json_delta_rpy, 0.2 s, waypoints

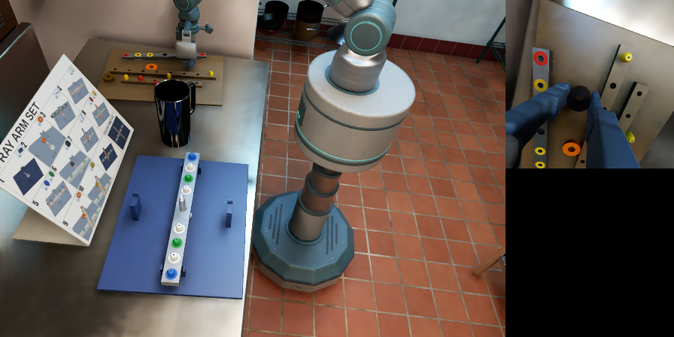R 597 -149 942, 0 1 -100, -18 98 1, 34. Base. Camera 266 1017 1777, 2 -65 -76, -98 -15 10

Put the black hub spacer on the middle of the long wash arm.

{"arm": {"position": {"x": -1.0, "y": 4.2, "z": 50.2}, "rotation": {"roll": 0.1, "pitch": 0.1, "yaw": 1.3}, "grip": 0.31}}
